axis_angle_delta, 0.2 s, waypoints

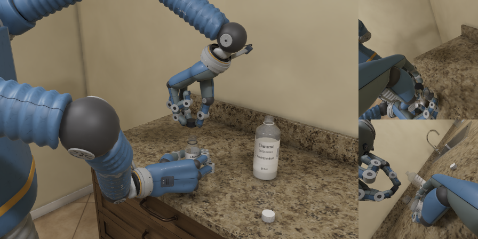R 668 207 85, 32 94 -14, 95 -32 0, 44, tips 26 39 198, 42 109 200, 11 109 199, -19 69 90. L 669 212 219, 0 1 -100, 84 -55 -1, 24, tips 26 -50 197, 43 -98 200, 11 -100 199, -19 -68 90. Camera 629 -887 649, 0 93 -37, 100 0 -2

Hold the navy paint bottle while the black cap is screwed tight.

right position: 0.0 0.1 0.0; gripper: 2.9; thumb: 0.1 3.1 -0.8; index: -0.2 -1.4 -0.4; middle: -0.1 -1.7 -0.6; ring: 0.0 0.0 0.0
left position: 0.0 0.2 -0.2; rotation: -0.02 -0.01 1.00 29.0; gripper: 0.9; thumb: 0.3 -3.0 -1.0; index: -0.3 1.5 -0.6; middle: -0.1 1.4 -0.5; ring: 0.0 0.0 0.0
